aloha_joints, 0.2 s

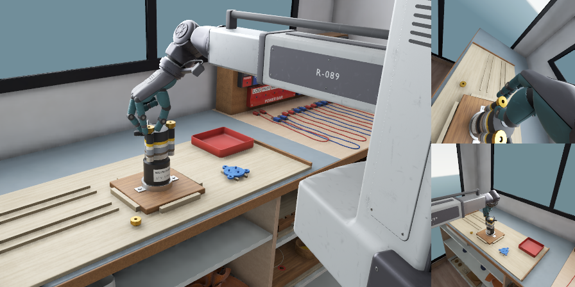R joints -23 89 133 34 -78 -74, 593 345 199, -1 -2 -100, -4 100 -2, 20, tips 14 31 121, 25 62 123, 7 69 123, -8 29 65, -17 31 57. Torso joints 710. Base. Camera -399 533 572, 87 -31 -38, -32 -95 3
[-0.397, 1.556, 0.133, 0.602, -1.361, -1.283, 0.21, 0.014, 0.031, 0.121, 0.025, 0.062, 0.123, 0.007, 0.069, 0.123, -0.008, 0.029, 0.065, -0.017, 0.031, 0.057, 0.710, 0.000, 0.000, 0.000]

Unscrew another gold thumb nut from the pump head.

[-0.446, 1.554, 0.081, 0.414, -1.058, -0.751, 0.27, 0.014, 0.029, 0.121, 0.024, 0.066, 0.123, 0.007, 0.071, 0.123, -0.008, 0.029, 0.064, -0.016, 0.031, 0.057, 0.710, 0.000, 0.000, -0.001]
